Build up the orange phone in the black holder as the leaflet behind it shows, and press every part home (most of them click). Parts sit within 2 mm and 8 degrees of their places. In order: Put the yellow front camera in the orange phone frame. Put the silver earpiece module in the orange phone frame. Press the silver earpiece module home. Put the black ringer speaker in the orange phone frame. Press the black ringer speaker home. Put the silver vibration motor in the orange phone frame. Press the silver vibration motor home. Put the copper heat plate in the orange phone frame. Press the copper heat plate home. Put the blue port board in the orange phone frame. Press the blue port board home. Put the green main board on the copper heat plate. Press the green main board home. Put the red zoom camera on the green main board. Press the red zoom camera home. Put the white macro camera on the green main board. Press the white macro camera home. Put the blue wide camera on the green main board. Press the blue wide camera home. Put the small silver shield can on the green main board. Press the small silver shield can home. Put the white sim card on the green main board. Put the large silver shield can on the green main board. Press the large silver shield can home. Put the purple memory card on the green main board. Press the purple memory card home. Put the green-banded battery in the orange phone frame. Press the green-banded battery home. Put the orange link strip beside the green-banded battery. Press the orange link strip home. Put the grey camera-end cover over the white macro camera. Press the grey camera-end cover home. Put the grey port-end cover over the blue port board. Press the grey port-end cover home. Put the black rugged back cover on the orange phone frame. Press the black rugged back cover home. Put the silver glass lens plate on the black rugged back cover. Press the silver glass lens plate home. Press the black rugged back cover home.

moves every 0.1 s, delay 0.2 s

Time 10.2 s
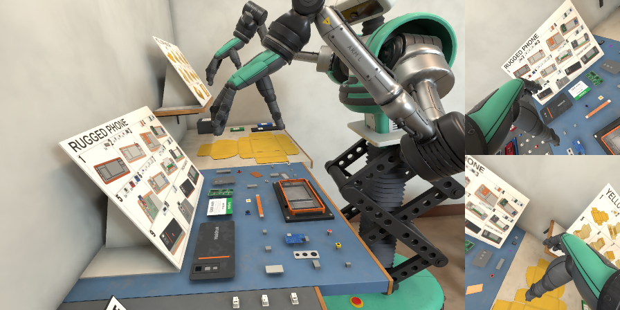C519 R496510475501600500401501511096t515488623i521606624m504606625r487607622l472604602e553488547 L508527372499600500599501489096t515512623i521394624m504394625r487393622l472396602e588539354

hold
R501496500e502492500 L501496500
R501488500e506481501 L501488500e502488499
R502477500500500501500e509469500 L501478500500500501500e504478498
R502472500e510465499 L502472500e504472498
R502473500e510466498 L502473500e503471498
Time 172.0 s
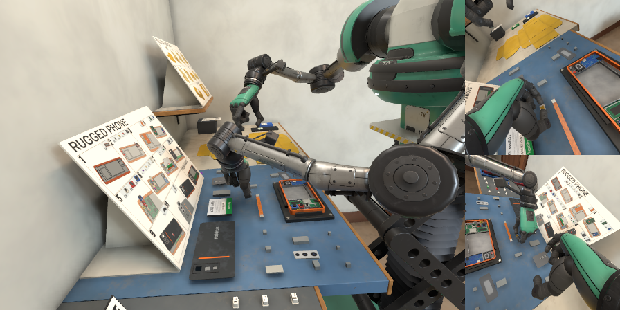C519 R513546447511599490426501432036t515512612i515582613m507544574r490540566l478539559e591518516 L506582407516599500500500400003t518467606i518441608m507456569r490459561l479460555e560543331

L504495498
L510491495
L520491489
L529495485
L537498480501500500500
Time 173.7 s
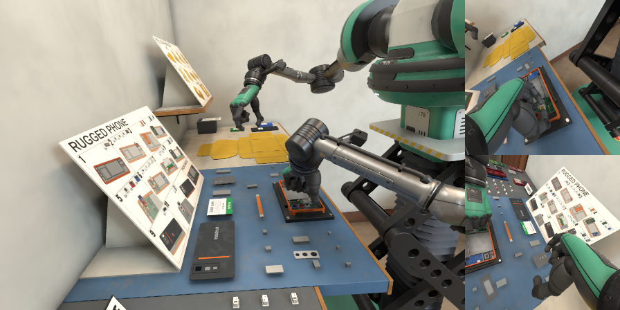C519 R513546447511599490426501432036t515512612i515582613m507544574r490540566l478539559e591518516 L544581388515599501501501400003t518467606i518441608m507456569r490459561l479460555e589547302

L500500500
hold
L501503499500501501500
L500505499
L500506499500502501500
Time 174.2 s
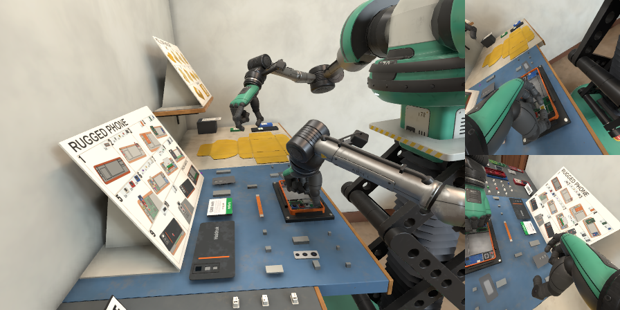C519 R513546447511599490426501432036t515512612i515582613m507544574r490540566l478539559e591518516 L544581388515599501500501400003t518467606i518441608m507456569r490459561l479460555e589547302

L500505500
hold
hold
L500500500
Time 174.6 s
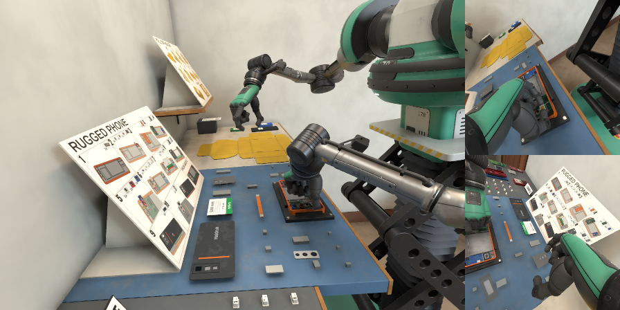C519 R513546447511599490426501432036t515512612i515582613m507544574r490540566l478539559e591518516 L544583388514599500498501400003t518467606i518441608m507456569r490459561l479460555e590547302

hold
Lt500499500
Li500501500
Lt500501500i500499500
Lt500501500i500498500
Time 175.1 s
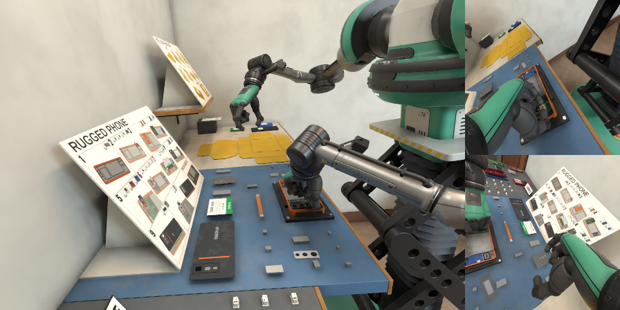C519 R513546447511599490426501432036t515512612i515582613m507544574r490540566l478539559e591518516 L544584388514599500498501400004t518467607i518441608m507456569r490459561l479460555e590547302

Lt500502500i500497500
Li499496500m500500502r500500502l500500502
Lm500500504l500501503
hold
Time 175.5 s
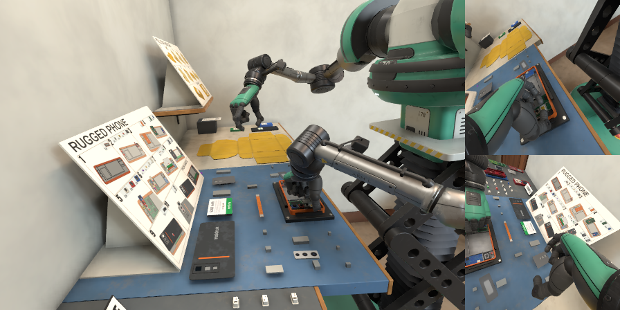C519 R513546447511599490426501432036t515512612i515582613m507544574r490540566l478539559e591518516 L544584388514599500498501400007t518469607i518438608m507456569r490459561l479460555e590547302

Lr500500502l500501502
L500498500
L500495500
L500493500m500500501r500501501
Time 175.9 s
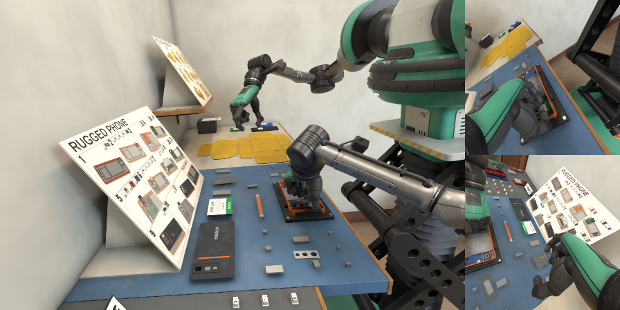C519 R513546447511599490426501432036t515512612i515582613m507544574r490540566l478539559e591518516 L544583388514599500498501400008t518469607i518436608m507456572r490459564l478461558e590547302

L500492500r500501501l501500501
Lm499500501r500501501
Lr500500501
Lm500500501
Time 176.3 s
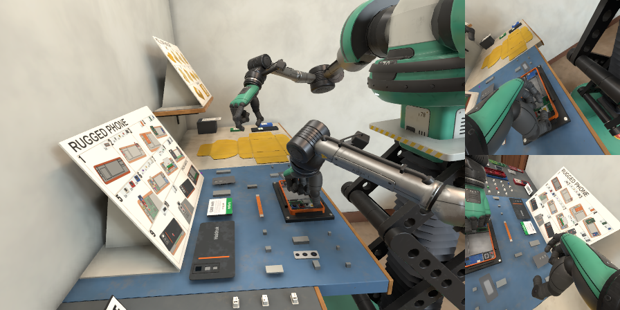C519 R513546447511599490426501432036t515512612i515582613m507544574r490540566l478539559e591518516 L544581388514599500498501400008t518469607i518436608m506456573r490460565l479461559e589547302

hold
L500499499499500501500t500503500i500498500
L500499493496500504500t499509500i499492500
L500498486494501507500t499513501i499487499
L500498483493501508500t497515505i498485505
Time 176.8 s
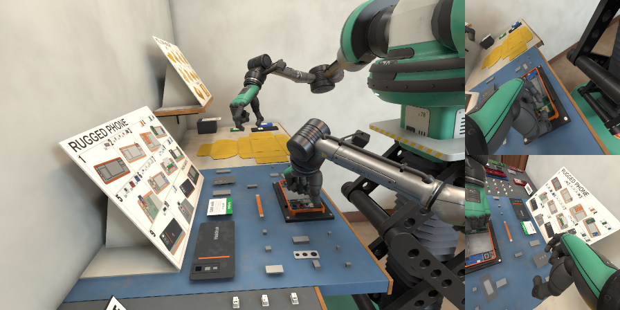C519 R513546447511599490426501432036t515512612i515582613m507544574r490540566l478539559e591518516 L544581387512599498498498400013t518473607i517433608m507456574r490460566l479461559e589546301

L500499484493500507500t498511505
L500501488494500506500
L500502492495501505500
L500502496
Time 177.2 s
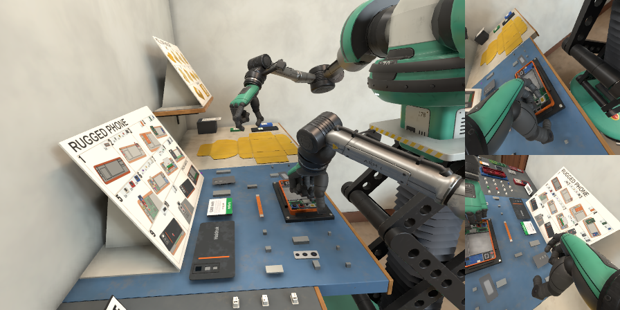C519 R513546447511599490426501432036t515512612i515582613m507544574r490540566l478539559e591518516 L544580381502599489498489401035t515488612i515419613m506456574r490460566l479461559e590543297

L500501499499500501500
hold
hold
hold
L500501500
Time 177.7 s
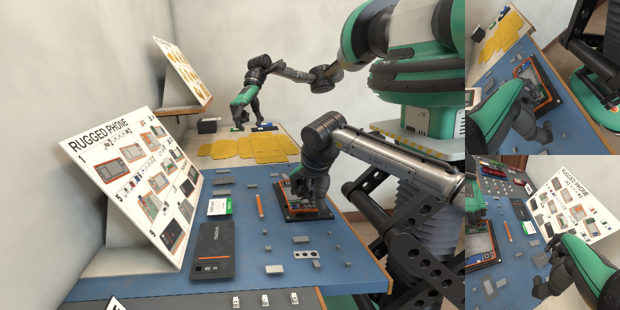C519 R513546447511599490426501432036t515512612i515582613m507544574r490540566l478539559e591518516 L544581379500599486498486401036t515488612i515418613m506456574r490460566l479461559e590543296

hold
L500502500
L501502500
L501503500
Li500499500
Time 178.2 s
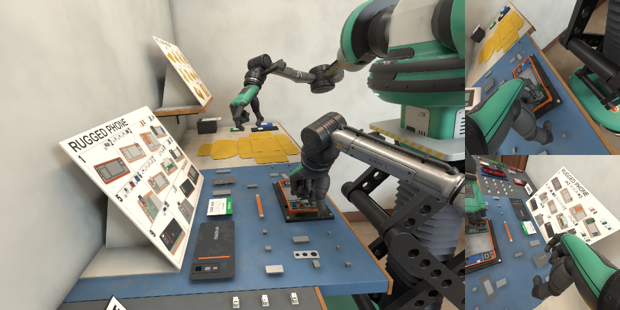C519 R513546447511599490426501432036t515512612i515582613m507544574r490540566l478539559e591518516 L544582380499599486498486401036t515488612i515419613m506456574r490460566l479461559e591543296

hold
hold
L498494497499497500500t501494494i501504495
L496487494500493499500t501489495i501509496
L491487489501487499500t500498500i500502500m500500499r500500499l500500499
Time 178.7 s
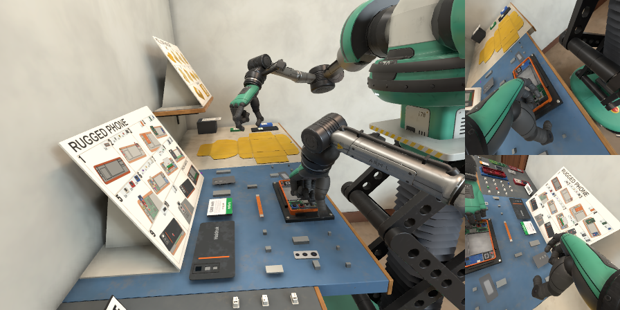C519 R513546447511599490426501432036t515512612i515582613m507544574r490540566l478539559e591518516 L544581379500599486500486401034t515487611i516420611m506456574r490460566l479461559e591543296

L488492485501483499500t500498499i500503499m500500497r500500497l500500498
L486496482502481499500t501497499i501503499m500501500r500500501l500500501
L486498482502481498500t499503501i500500497r500500501l500500501
L486500482502481498500t500499499i500502500m500500502r500500502
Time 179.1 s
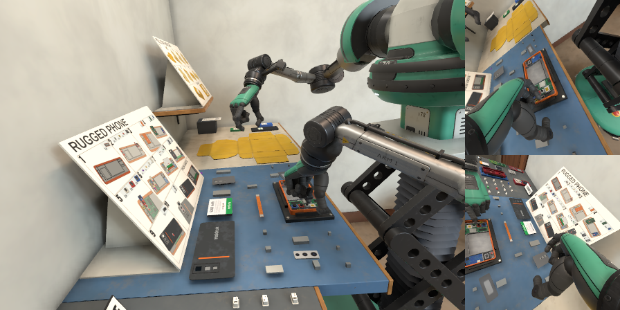C519 R513546447511599490426501432036t515512612i515582613m507544574r490540566l478539559e591518516 L540577374504599489521488403024t516481608i516426608m507456572r490460564l479461558e594540292

L486500482502482499500t500500499i500502500
L486500482502482500500t501497497i501504499m500500498r500500498l500500498
L486499482502481500500t501499499i500501500m499500500r499500500l501500500
L486500482502481499500t500498500i500501500
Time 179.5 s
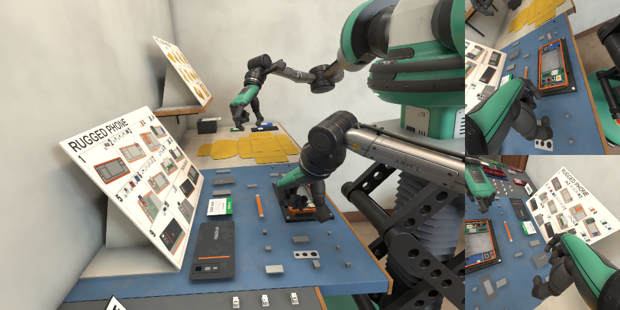C519 R513546447511599490426501432036t515512612i515582613m507544574r490540566l478539559e591518516 L534577366508599494545491411022t516480607i517429607m507456574r490460566l479461559e599538289

L486500482502482499500t500497500i500502500m500500499r500500499l500500499
L486500482502482500500t500499500i500499500m500500501r500500501l500500501e512500498
L486500482502481500500i500499500l500500501e513501499
L487500483502481500500m500500501r500500501
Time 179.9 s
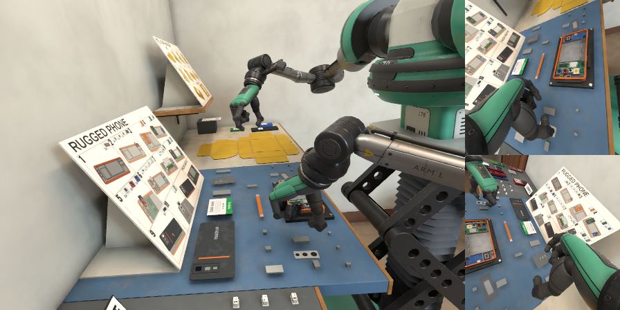C519 R513546447511599490426501432036t515512612i515582613m507544574r490540566l478539559e591518516 L529577359510599500567493426019t516477606i517430607m506457573r490460565l479461559e603536287

L487499483502481501500
L487500482502482501500
L487500482502482501500
L487500483502481500500
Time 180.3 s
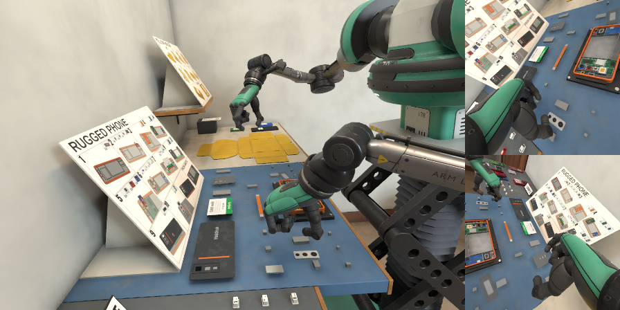C519 R513546447511599490426501432036t515512612i515582613m507544574r490540566l478539559e591518517 L524577352509599506584496446020t517478606i517429607m506457574r490460566l479461560e608537287

L487500483502481501500
L487500482502481501500
L487501482502482501500
L487503483502482501500
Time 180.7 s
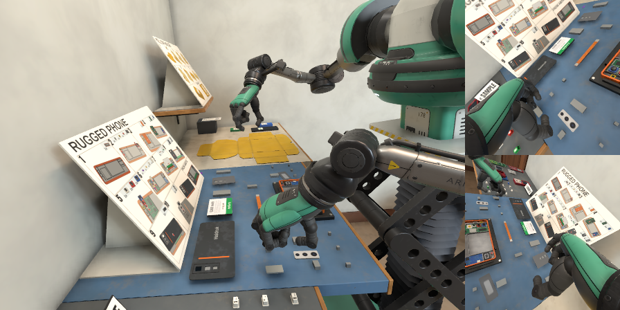C519 R513546447511599490426501432036t515512612i515582613m507544574r490540566l478539559e591518517 L518577345506599512595498470020t517478606i517429607m506457574r490460566l479461560e612539289

L488505485501482501500
L492508489501484501500
L496510494501487502500
L499508498
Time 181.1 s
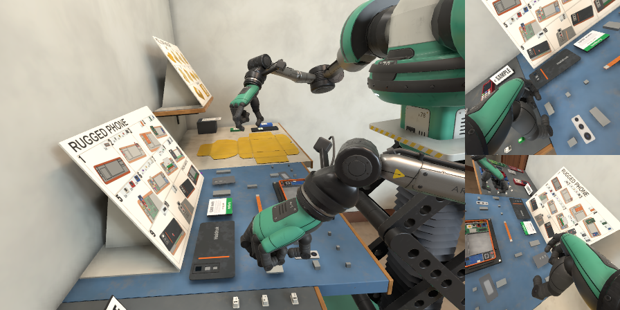C519 R513546447511599490426501432036t515512612i515582613m507544574r490540566l478539559e591518517 L514579339501599515600499494020t517478606i517429607m506457574r490460566l479461560e614542293

L501503500500497501500
hold
L500500500
L500501501
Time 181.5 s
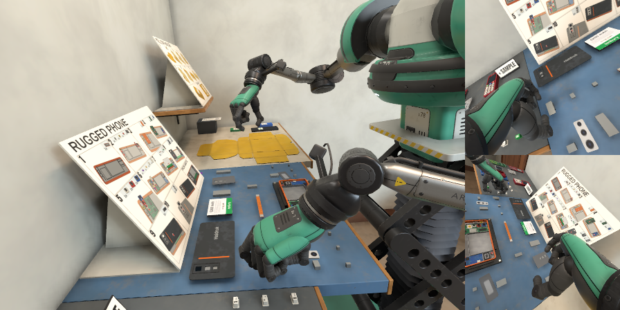C519 R513546447511599490426501432036t515512612i515582613m507544574r490540566l478539559e591518517 L513581338499599516600501502020t517478606i517429607m506457574r490460566l479461560e616544296

L500504504
L500507507500500499500
L499509507
L499509506
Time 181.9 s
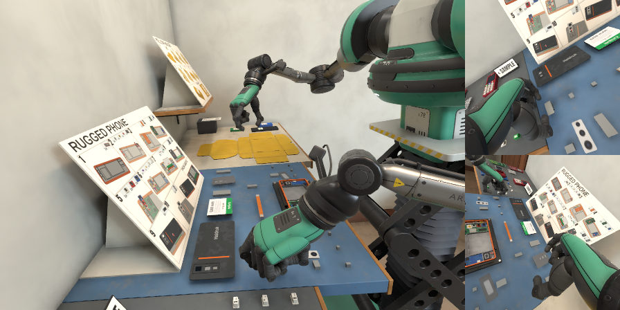C519 R513546447511599490426501432036t515512612i515582613m507544574r490540566l478539559e591518517 L513583339499599516600501502020t517478606i517429607m506457574r490460566l479461560e616545297

L500508504
L500506502
L500504500
L500501500
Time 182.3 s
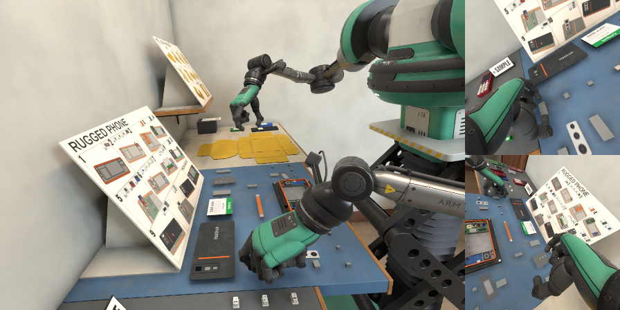C519 R513546447511599490426501432036t515512612i515582613m507544574r490540566l478539559e591518517 L513586341500599516600500502020t517478606i517429607m506457574r490460566l479461560e615546298

hold
hold
Lt501495500i501505500
hold
Li500505500
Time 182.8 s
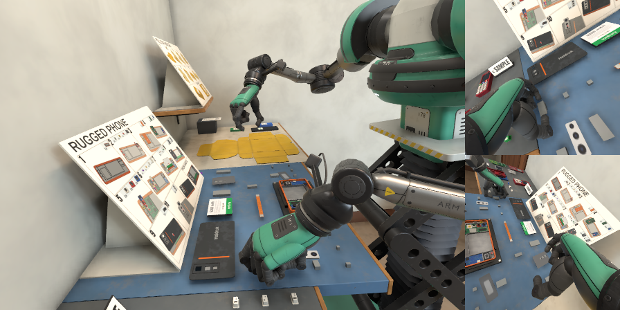C519 R513546447511599490426501432036t515512612i515582613m507544574r490540566l478539559e591518517 L513587341500599516600500502019t517477606i517430607m506457574r490460566l479461560e616546298

Lt500498500i500504500
Lt500502500i500501500
Lt500499499i501503499m500500497r500499498l500500498
L500499500r500500497l501500497
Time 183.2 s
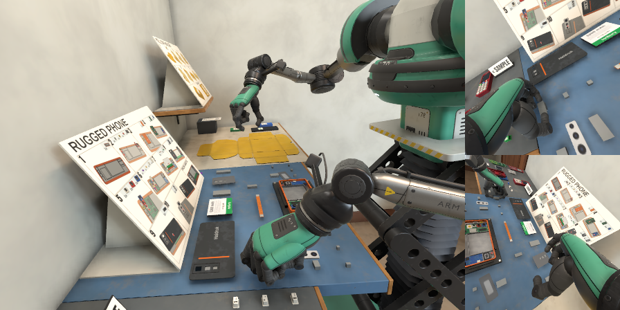C519 R513546447511599490426501432036t515512612i515582613m507544574r490540566l478539559e591518517 L513586341500599516600500502014t517475607i517434608m506457574r490460566l479461560e615546298

L500496500t500497499i500504499m500500497r500500497
L500493500m500500497r500500497l501500497
L500491499m500500497r500500497
L500490499m500500497l500500498
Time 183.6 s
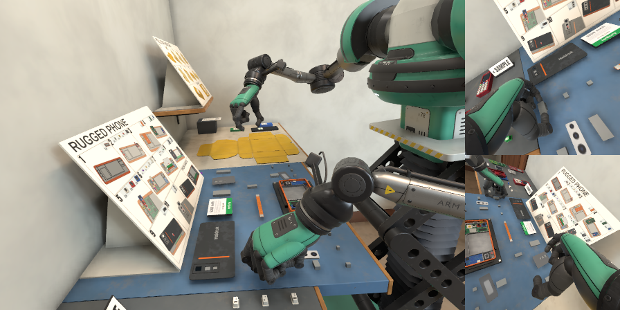C519 R513546447511599490426501432036t515512612i515582613m507544574r490540566l478539559e591518517 L513585341500599516600500502014t517474607i517434608m506457570r490460563l479461557e615546298

L500488500r500499498l500499498
L500489500m500499498
L500494500
hold
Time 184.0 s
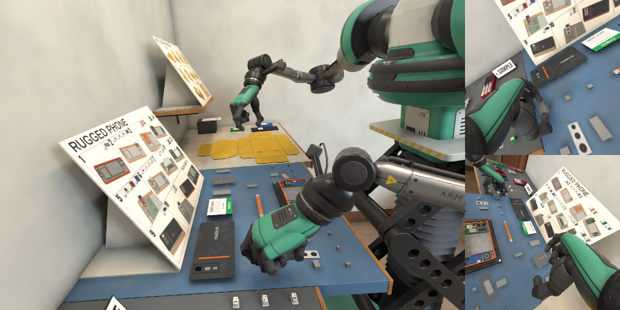C519 R513546447511599490426501432036t515512612i515582613m507544574r490540566l478539559e591518517 L513581341499599516600500501014t517474607i517434608m506456567r490459560l479460554e615545297

hold
L502495505
L505491511
L509491522
L514496531
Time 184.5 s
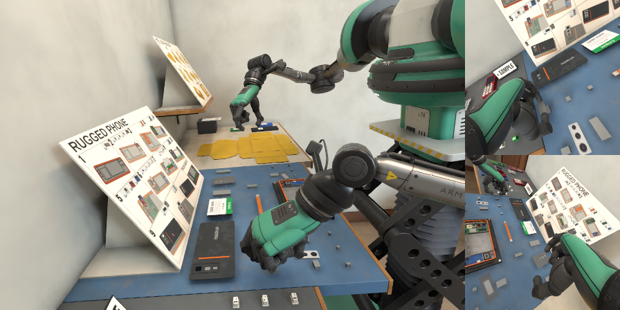C519 R513546447511599490426501432036t515512612i515582613m507544574r490540566l478539559e591518517 L514579342500599516600500502015t517474607i517434608m506456566r490459560l479460554e614546298

L518499540
L521500546500501500500
L522500549
L522500549
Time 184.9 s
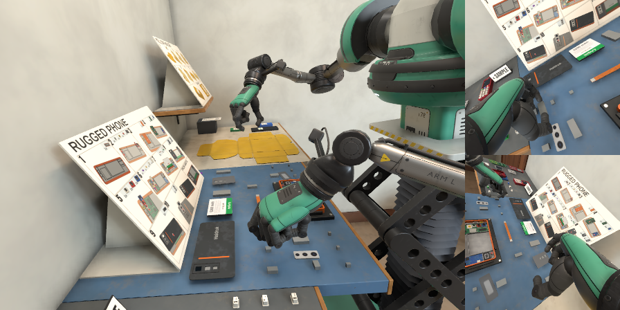C519 R513546447511599490426501432036t515512612i515582613m507544574r490540566l478539559e591518517 L519578356500599516600500501015t517474607i517434608m506456566r490459560l479460554e615550305

L522501549501500500500
L521501547
L519501542
L516501535
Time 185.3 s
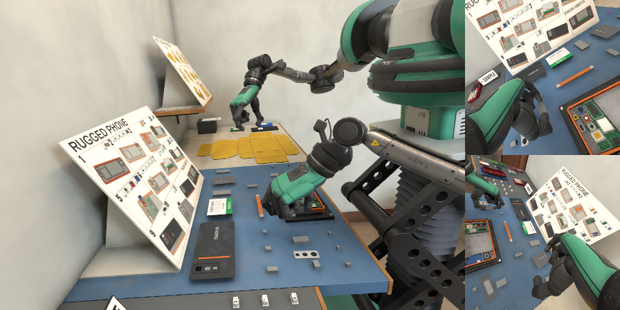C519 R513546447511599490426501432036t515512612i515582613m507544574r490540566l478539559e591518516 L527578376500599516600500501015t518474607i517434608m506456566r490459560l479460554e615555316

L512501528
L510502521
L507503515
L505504510
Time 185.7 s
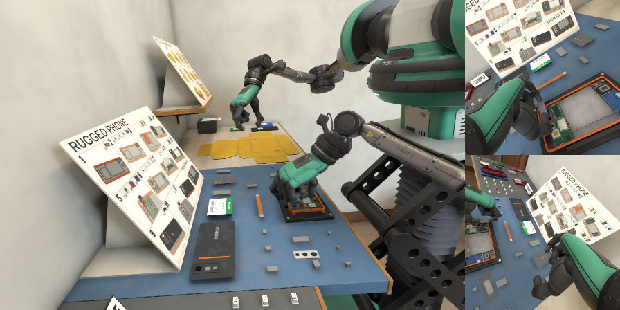C519 R513546447511599490426501432036t515512612i515582613m507544574r490540566l478539559e591518516 L533579390500599516600500501015t518474607i517434608m506456566r490459560l479460554e616558325

L502503505
hold
hold
hold
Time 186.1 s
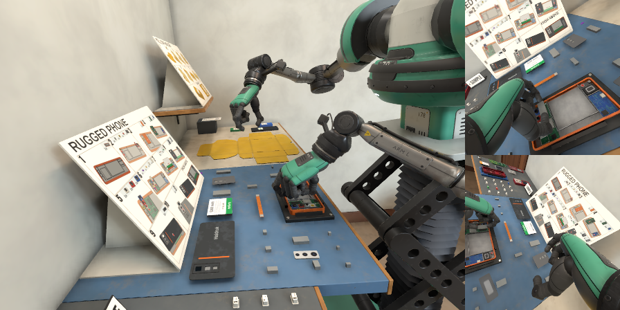C519 R513546447511599490426501432036t515512612i515582613m507544574r490540566l478539559e591518516 L535580393500599516600500501015t518474607i517434608m506456566r490459560l479460554e616558326

L500503499
L500506499
L501507499
L500506500499501500500
